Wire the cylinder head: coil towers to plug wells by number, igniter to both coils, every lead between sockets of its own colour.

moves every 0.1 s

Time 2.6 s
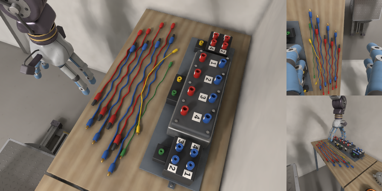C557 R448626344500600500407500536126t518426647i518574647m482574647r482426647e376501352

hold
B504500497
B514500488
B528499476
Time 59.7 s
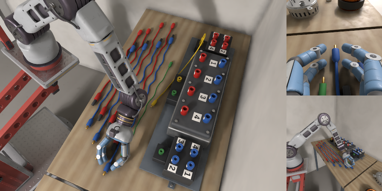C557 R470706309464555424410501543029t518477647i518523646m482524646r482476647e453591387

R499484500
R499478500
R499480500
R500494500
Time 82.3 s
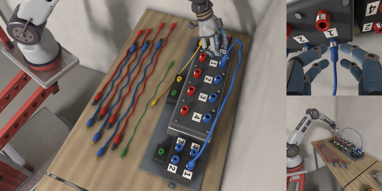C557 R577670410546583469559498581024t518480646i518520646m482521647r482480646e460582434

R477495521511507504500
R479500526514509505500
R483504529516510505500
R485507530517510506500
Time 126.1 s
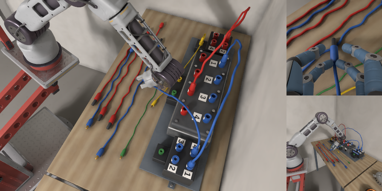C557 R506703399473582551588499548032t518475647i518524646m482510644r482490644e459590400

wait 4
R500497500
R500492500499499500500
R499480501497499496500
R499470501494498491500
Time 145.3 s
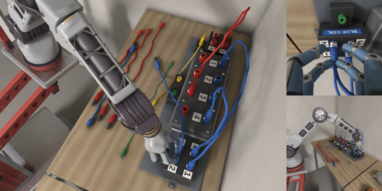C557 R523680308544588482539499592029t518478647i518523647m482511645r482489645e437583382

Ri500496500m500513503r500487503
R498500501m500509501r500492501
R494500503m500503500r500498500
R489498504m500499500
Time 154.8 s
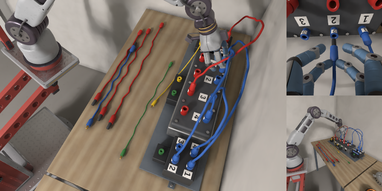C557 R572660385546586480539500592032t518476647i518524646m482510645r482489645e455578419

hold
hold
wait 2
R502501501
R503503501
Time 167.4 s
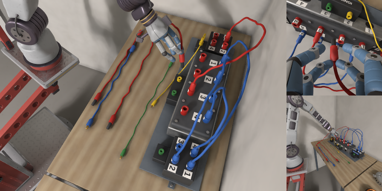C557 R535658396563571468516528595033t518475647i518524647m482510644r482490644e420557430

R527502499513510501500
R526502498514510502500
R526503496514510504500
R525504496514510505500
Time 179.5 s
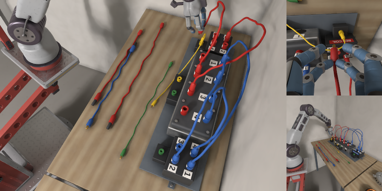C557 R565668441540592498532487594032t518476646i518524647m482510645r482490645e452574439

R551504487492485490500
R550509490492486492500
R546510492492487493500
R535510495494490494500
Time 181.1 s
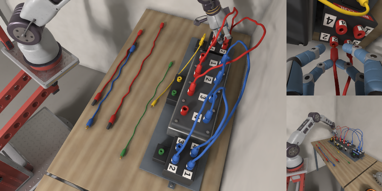C557 R591676435552585497506500600032t518476646i518524647m482510645r482490645e468591437

R500509500
hold
R500502500
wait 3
R500506500
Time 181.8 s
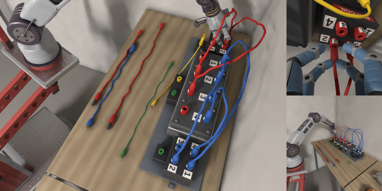C557 R591677435553585497505500600032t518476646i518524647m482510645r482490645e469591437

R500510500
R500512500
R500512500
R499514500
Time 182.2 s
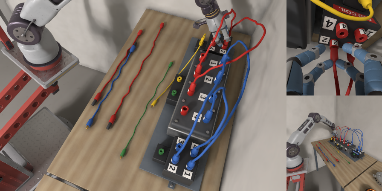C557 R591679435554584497505500600032t518476646i518524647m482510645r482490645e469592437

R499515500
R499515500
hold
R499507500
R499503500
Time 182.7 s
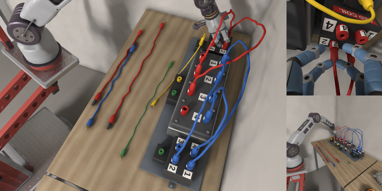C557 R591680435554584497505500600032t518476646i518524647m482510645r482490645e469592437

R499500500
R500497500
hold
hold
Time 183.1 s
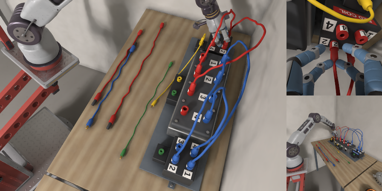C557 R591680435552585497506500600032t518476646i518524647m482510645r482490645e470592437

hold
hold
Rt500503500i500496500m500504502r500496502
Rt500504500m500511502r500489502
R498498500t500504500m500513502r500487502
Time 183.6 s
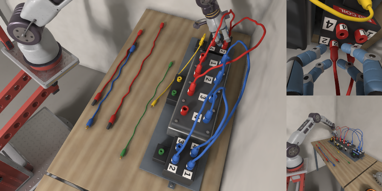C557 R591679435552585497506500600026t518479646i518521647m482516646r482485647e469592437

R497500500m500509501r500491501
R493500500m500503500r500497500
R488499500m500499499r500501499
R477495500499498502500
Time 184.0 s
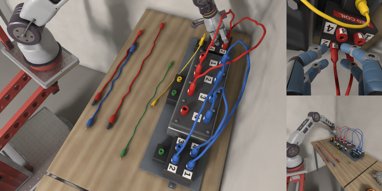C557 R587679435552585497505500600024t518480646i518520647m482520646r482480647e467590437

R465493500497496506500m500499500r500501500
R455490499494494509500
R448490496492492512500
R445492489491491513500
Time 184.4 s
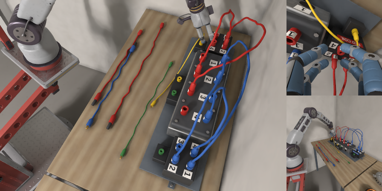C557 R569675435541591494495508600024t518480646i518520647m482520647r482480647e458579438

R446496480490490514500
R448500474490490515500
R450502470490490515500
R451504468490490514500
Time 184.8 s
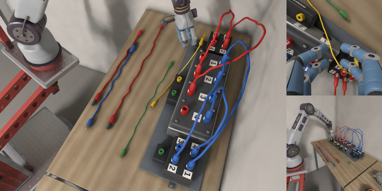C557 R547675425524596487479518596024t518480646i518520647m482520647r482480647e448572436

R451505466490490514500
R452506466490491515500
R453505465490491515500
R454506465490490514500
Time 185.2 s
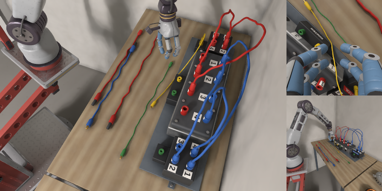C557 R527677412508597477462524589024t518480646i518520647m482520647r482480647e441567433

R454506465490490514500
R455507465490491514500
R456507465490491514500
R456508464490490514500
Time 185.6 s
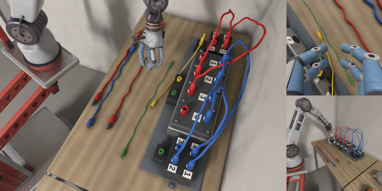C557 R507680398493594465446526580024t518480646i518520647m482520647r482480647e436564431

R456508465490490514500
R456508465490491514500
R457509465490491514500
R457510465490490514500
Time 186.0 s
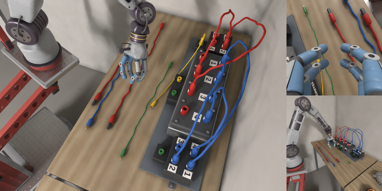C557 R489683384481586452430523568024t518480646i518520647m482520647r482480647e433563428

R457510466490490514500
R456511466489490514500
R457512466489490514500
R457514466490490514500
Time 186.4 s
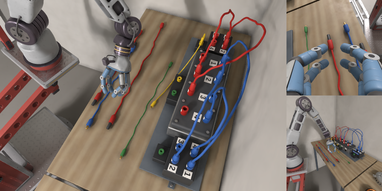C557 R470687371474574438418516554024t518480646i518520647m482520647r482480647e433563425

R457515467490491514500
R458518468490491514500
R460522469490491513500
R467523475491491511500
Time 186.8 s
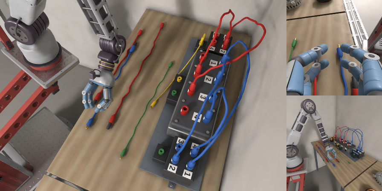C557 R453695358469560426409505542024t518480646i518520647m482520647r482480647e439567418

R479522484494493509500
R490516492496496505500
hold
hold
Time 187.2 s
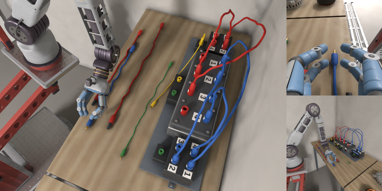C557 R449700355470555422407501537024t518480646i518520647m482520647r482480647e446573413

hold
hold
R499506500500501501500t500501500i500498500m500498500r500502500
R499512500500502501500t500501500i500499500m500499500r500501500
R499516500500502500500t500510497i500485495m500485495r500515495
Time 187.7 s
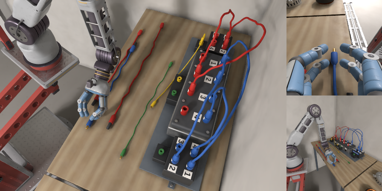C557 R448703355468554422408501539021t518481646i518519647m482518647r482482647e448575412

R499515500t500501500i500499500m500499500r500502500
R500511500500501500500t500501500i500497500m500497500r500503500
R500507500t500512495i500482492m500482492r500518492
Rt500499501i500501501m500502501r500498501
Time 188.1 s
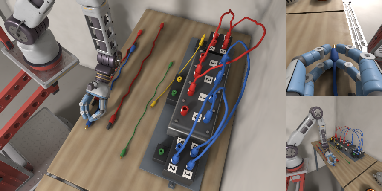C557 R448707355467554423408501540000t518491643i518506642m482510644r482490645e452579410

Rt500497502i500506502r500494502
Rm500507502r500493502
Rm500504501
Rm500501500r500499500
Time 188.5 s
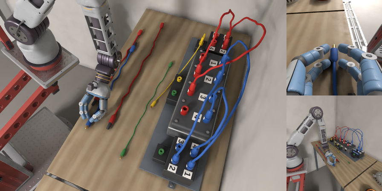C557 R448707355467554423408501540015t518485647i518516646m482516646r482484647e453579410

Rt500491500i500509500m500480491r500520491
hold
Rm500481490r500519490
Rm500481490r500519490
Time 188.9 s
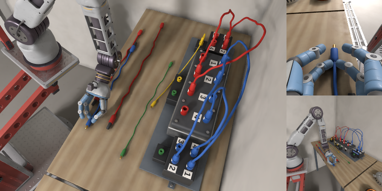C557 R448707355467554423408501540032t518476647i518524646m482510644r482490644e453579410

hold
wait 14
R500497500
R500492500500500499500
R499482500503500494500
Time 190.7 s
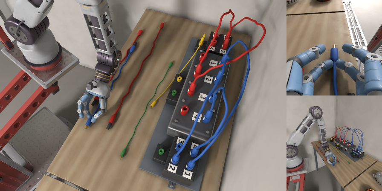C557 R448705355468555423408502540032t518476647i518524646m482510644r482490644e451578411

R498474499505501489500
R501469496507502485500
R508472493508502483500
R515476489508503482500
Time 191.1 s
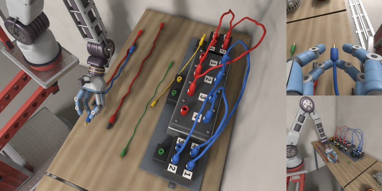C557 R450694353479567429411518543032t518476647i518524646m482510644r482490644e433565414

R521482487508504482500
R524485485509505482500
R525486485509505483500
R526487485509505483500
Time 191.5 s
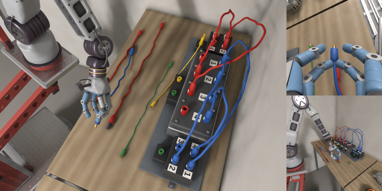C557 R460688347493578438421533552032t518476647i518524646m482510644r482490644e421560415

R526488486509506483500
R526489485509507483500
R527490486509508484500
R527490486509508484500
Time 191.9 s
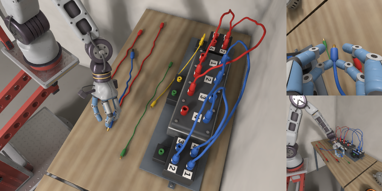C557 R471684341506585448436543564032t518476647i518524646m482510644r482490644e418559413

R526490486509509485500
R527490486509509485500
R527491487510509485500
R528491487510510485500
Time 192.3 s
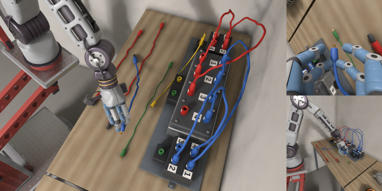C557 R482680336518588457455546576032t518476647i518524646m482510644r482490644e418560409

R528491487510511486500
R529491488511511487500
R528492488511511487500
R529492488511512488500
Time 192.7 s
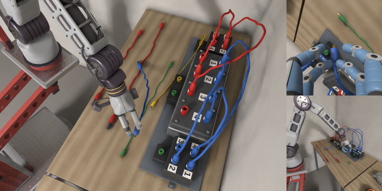C557 R494677330529589465476542588032t518476647i518524646m482510644r482490644e420562404

R529493488511513489500
R530492488511513489500
R530493489511513489500
R530493489512513490500
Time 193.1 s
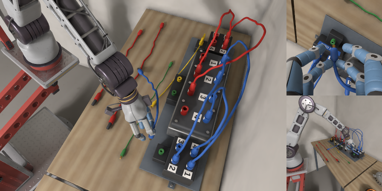C557 R506674325536589473499530595032t518476647i518524646m482510644r482490644e425566399

R531494489512513491500
R531494488512513491500
R532495489512514492500
R531497490512514493500
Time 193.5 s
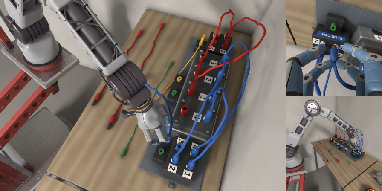C557 R519672320542588480520513597032t518476647i518524646m482510644r482490644e431572393

R529499492512512494500
R522501493509509495500
R515502495506506497500
R507501499503503498500
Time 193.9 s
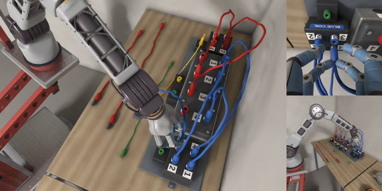C557 R527672318545588484532500595032t518476647i518524646m482510644r482490644e436577388

hold
R500499500
hold
hold
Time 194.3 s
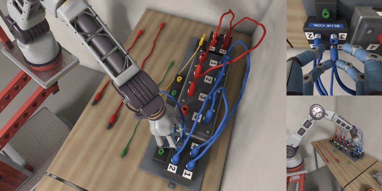C557 R527672318546588485532500595032t518476647i518524646m482510644r482490644e436578388

hold
hold
hold
R500502500
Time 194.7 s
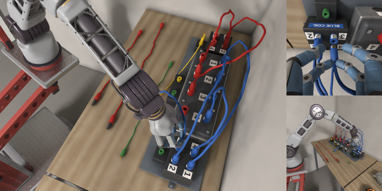C557 R527672318546587484532500595032t518476647i518524646m482510644r482490644e436578388

R501504500
R501507500
R501507500
R500508500
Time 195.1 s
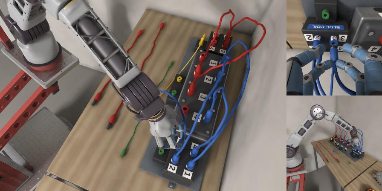C557 R527675318546587484532500595032t518476647i518524646m482510644r482490644e437578387

R500509500
R500512500
R500513500
R500513500
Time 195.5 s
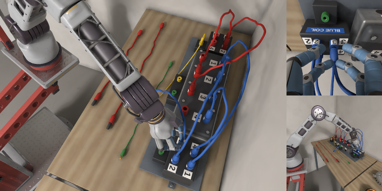C557 R528679318546587484532500595032t518476647i518524646m482510644r482490644e438580387

R500512500
R499513500
R499515500
R500512500
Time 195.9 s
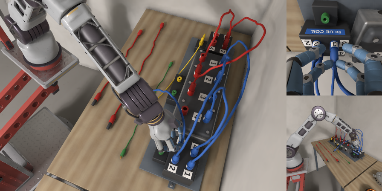C557 R527680318547587484532500595032t518476647i518524646m482511643r482490643e438580386

R500510501
R500506501
R500502501
R500499501
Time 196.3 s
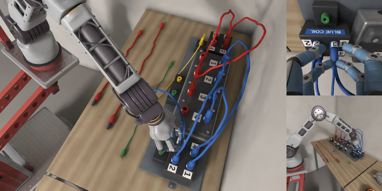C557 R527680318547587484533500595032t518476647i518524646m482510644r482490644e438580386

R500497501
hold
hold
hold
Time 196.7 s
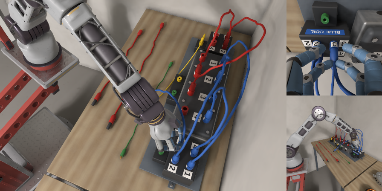C557 R527680318546588485532500595032t518476647i518524646m482510644r482490644e438580386

hold
hold
R500498500t500499500i500501500m500518503r500482503
Rt500496500i500504500m500525503r500476503
Rm500527502r500473502
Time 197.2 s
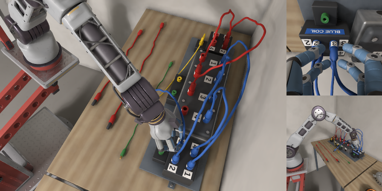C557 R528679318546588484532500595035t518474647i518525646m482521646r482480646e438580386

Rm500511501r500487501
Rm500499500r500492500
Rm500495500
R498499499m500496500
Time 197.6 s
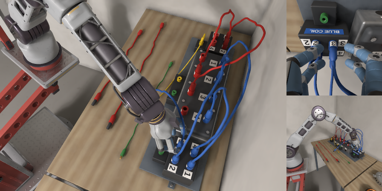C557 R528679318546588485532500595040t518472647i518528646m482530647r482472646e438580386

R497499499r500493501
R493499500
R488499502m500499500
R481497505501502502500r500494501
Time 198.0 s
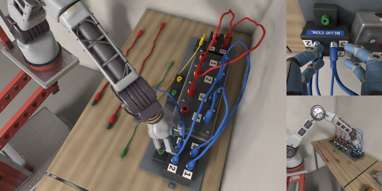C557 R525679318546587485532500595040t518472647i518528646m482528647r482468647e437579387

R477495508504504506500r500501500
R476494512508505510500r500505500
R479498518510506513500
R483500523511507514500
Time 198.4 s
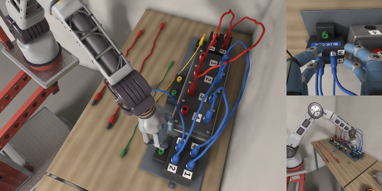C557 R516677324535593490538495592040t518472647i518528646m482528647r482470647e434575389

R486502525511508515500
R487503525512508515500
R488504526512508515500
R489504527511507515500
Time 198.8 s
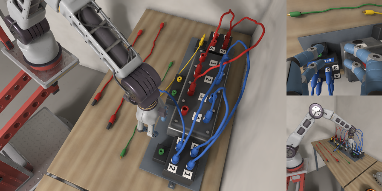C557 R510678335516599504550489586040t518472647i518528646m482528647r482471647e437576391

R490504526511507515500
R491505526512507515500
R491505526512508515500
R491505526511508515500
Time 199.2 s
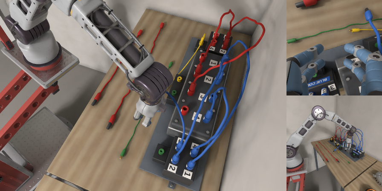C557 R506680346497598519561487578040t518472647i518528646m482528647r482471647e442580390

R491505525511508515500
R492506525512507515500
R492507525512507515500
R492508525512507514500
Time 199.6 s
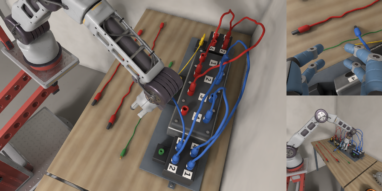C557 R503682357481591536571488569040t518472647i518528646m482528647r482471647e447585388

R492508525511508514500
R492508525511508515500
R492508525512508515500
R492511523512507514500
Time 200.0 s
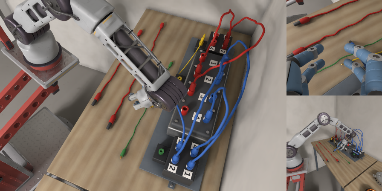C557 R499685368469579553581493559040t518472647i518528646m482528647r482471647e452591386

R492512522511507514500
R494512519510506512500
R496511513508505509500
R498508506505503506500
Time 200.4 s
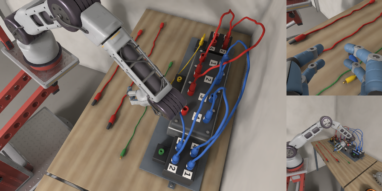C557 R497689376462565566586498551040t518472647i518528646m482528647r482471647e456598384

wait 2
R500500500
hold
Rt500502500i500499500m500498500r500503499
R500498501498502499500t500505500i500496500m500495500r500506499
